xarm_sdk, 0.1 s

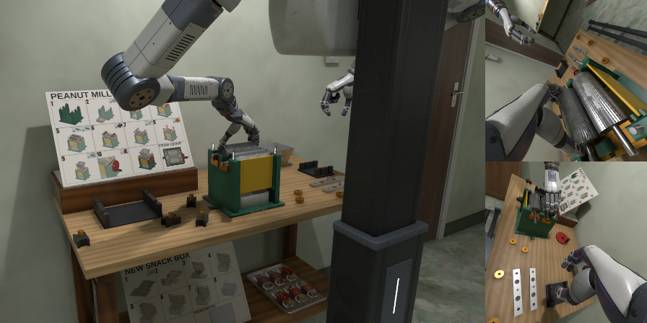R 407 -389 1048, 0 0 -100, 58 82 1, 39, tips 15 20 124, 23 73 125, 6 73 125, -10 41 66, -22 39 59. L 449 -4 963, 37 0 -93, 2 100 1, 96, tips 15 15 121, 22 -114 119, 4 -113 123, -12 -108 121, -28 -105 102. Base. Camera -586 644 1261, 81 -52 -28, -54 -84 1
right.set_servo_cartesian([406.7, -388.8, 1047.8, 179.7, 0.1, 144.8])
right.set_gripper_position(341)
right.move_thumb(15.1, 19.8, 124.2)
right.move_index(23.4, 73.2, 125.2)
right.move_middle(6.2, 73.4, 125.3)
right.move_ring(-10.1, 40.5, 66.3)
right.move_little(-21.8, 39.4, 59.2)
left.set_servo_cartesian([449.1, -4.3, 963.2, 179.5, 21.9, 178.7])
left.set_gripper_position(850)
left.move_thumb(15.5, 15.0, 121.3)
left.move_index(22.0, -114.3, 119.1)
left.move_middle(4.4, -113.0, 123.4)
left.move_ring(-12.5, -108.3, 121.2)
left.move_little(-27.9, -104.6, 102.1)
base.move(0.0, 0.0, 0.0)

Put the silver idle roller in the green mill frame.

right.set_servo_cartesian([405.9, -388.8, 1048.2, 179.7, 0.1, 144.8])
right.move_thumb(15.3, 19.9, 124.3)
right.move_ring(-10.2, 40.7, 65.9)
right.move_little(-21.5, 39.4, 59.2)
left.set_servo_cartesian([447.7, -4.1, 954.2, 179.6, 22.0, 178.7])
left.move_thumb(12.0, -4.4, 124.4)
left.move_index(21.0, -96.4, 124.8)
left.move_middle(4.8, -95.7, 125.9)
left.move_ring(-12.4, -108.9, 120.8)
left.move_little(-28.1, -106.1, 101.6)
